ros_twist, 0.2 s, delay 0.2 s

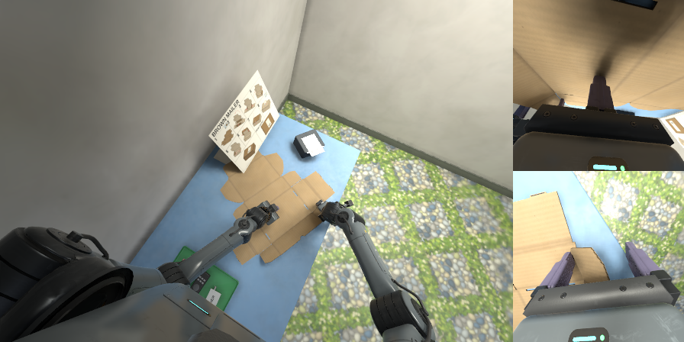R 511 -188 821, 25 -12 -96, -43 -90 0, 94. L 406 32 820, 50 -23 -83, 43 90 0, 0. Base. Camera 209 28 1773, 32 18 -93, 49 -87 0

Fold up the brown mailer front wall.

right_twist: {linear: {x: -0.012, y: -0.028, z: 0.000}, angular: {x: 0.00, y: 0.00, z: 0.00}}
right_gripper: {position: 0.094}
left_twist: {linear: {x: 0.000, y: 0.000, z: 0.000}, angular: {x: 0.00, y: 0.00, z: 0.00}}
left_gripper: {position: 0.000}
cmd_vel: {linear: {x: 0.000, y: 0.000}, angular: {z: 0.00}}
